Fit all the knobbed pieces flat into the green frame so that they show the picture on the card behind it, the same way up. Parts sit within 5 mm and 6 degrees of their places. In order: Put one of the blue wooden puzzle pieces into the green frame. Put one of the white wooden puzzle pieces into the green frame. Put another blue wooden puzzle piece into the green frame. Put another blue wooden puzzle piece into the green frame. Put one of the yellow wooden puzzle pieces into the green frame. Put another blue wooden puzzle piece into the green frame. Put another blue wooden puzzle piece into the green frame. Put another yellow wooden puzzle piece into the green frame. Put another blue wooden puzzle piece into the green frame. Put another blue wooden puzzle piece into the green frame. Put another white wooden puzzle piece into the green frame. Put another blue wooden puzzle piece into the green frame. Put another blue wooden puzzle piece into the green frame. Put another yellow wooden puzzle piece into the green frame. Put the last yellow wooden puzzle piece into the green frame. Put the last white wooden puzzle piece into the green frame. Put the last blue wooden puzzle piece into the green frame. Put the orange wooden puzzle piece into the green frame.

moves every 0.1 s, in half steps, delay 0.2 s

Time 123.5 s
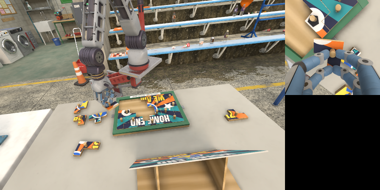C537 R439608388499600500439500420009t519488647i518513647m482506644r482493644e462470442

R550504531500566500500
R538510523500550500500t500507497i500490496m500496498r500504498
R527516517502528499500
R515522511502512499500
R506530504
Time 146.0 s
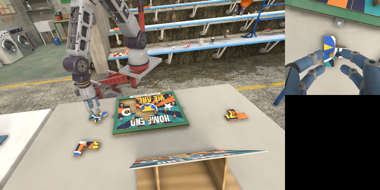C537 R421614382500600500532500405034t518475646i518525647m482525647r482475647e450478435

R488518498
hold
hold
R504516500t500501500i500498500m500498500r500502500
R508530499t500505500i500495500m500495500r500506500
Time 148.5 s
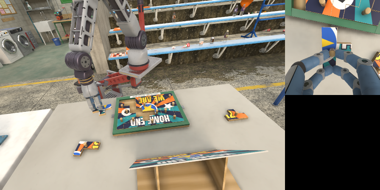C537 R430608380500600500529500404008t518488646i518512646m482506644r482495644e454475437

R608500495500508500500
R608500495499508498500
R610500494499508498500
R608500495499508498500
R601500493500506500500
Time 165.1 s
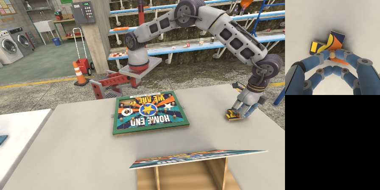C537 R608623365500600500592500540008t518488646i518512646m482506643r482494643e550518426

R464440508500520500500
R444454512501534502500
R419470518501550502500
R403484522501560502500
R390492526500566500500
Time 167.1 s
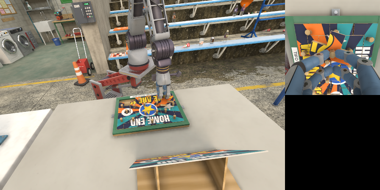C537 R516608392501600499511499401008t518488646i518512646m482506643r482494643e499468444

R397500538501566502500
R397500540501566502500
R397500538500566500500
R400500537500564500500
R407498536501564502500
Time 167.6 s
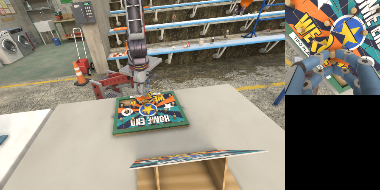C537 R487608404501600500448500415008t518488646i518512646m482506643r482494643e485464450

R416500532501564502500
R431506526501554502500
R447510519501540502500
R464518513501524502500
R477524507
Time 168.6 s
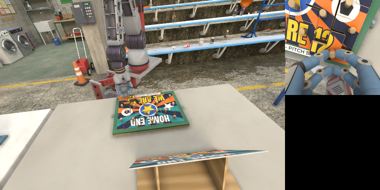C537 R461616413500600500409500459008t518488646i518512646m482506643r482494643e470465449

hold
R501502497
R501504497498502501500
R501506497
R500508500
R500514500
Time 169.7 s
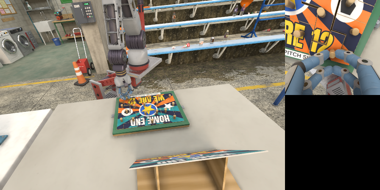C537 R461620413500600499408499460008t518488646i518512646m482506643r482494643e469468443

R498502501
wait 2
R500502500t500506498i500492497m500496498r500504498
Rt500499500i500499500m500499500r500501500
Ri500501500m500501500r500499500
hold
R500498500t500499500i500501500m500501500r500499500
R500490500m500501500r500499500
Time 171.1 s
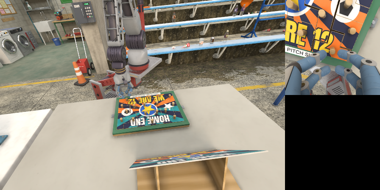C537 R461615413500600498408499460025t518479646i518520646m482515645r482485645e470466448

R542448450500508500500t500489501i500512500m500514501r500486501
R549438441500512500500t500489501i500512501m500513501r500487501
R552434438502512499500t500489500i500512500m500512500r500488500
R555430434502512499500t500489500i500511500m500512500r500488500
R556430436500512500500t500489500i500511500m500512500r500488500
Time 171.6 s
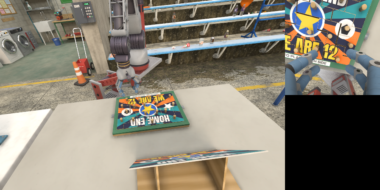C537 R471602401500600499406499467061t518461647i518538647m482538647r482462647e476462455

R556430436499512498500t500489500i500511500m500512500r500488500
R556430436499512498500t500489500i500512500m500511500r500489500
R555432434500512500500t500490500i500512500m500511500r500489500
R553434435500512500500t500490500i500511500m500511500r500489500
R546442444501510497500t500489500i500511500m500511500r500489500
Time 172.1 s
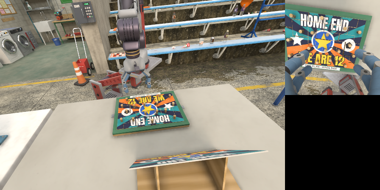C537 R485583385500600499403500477097t518443647i518556647m482555647r482444647e482460458

R536454457501508497500t500488499i500511499m500511499r500489499
R524472473t500494500i500509499m500509499r500491499
R513484484500502500500t500496500m500506500r500494500
hold
R501498497
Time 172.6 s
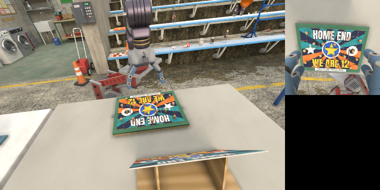C537 R494571374500600500401500484126t519428647i518573646m482572646r482427646e486462455

hold
hold
hold
hold
hold
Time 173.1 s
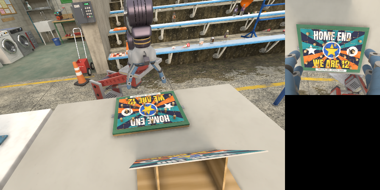C537 R495571373500600500401500485126t519426647i518574646m482574647r482426647e486462454

hold
hold
hold
hold
hold
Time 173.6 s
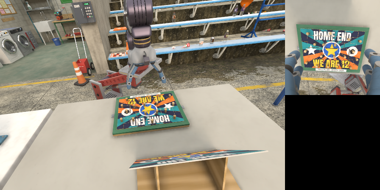C537 R495571373500600500401500485126t519426647i518574646m482574647r482426647e486462454

done
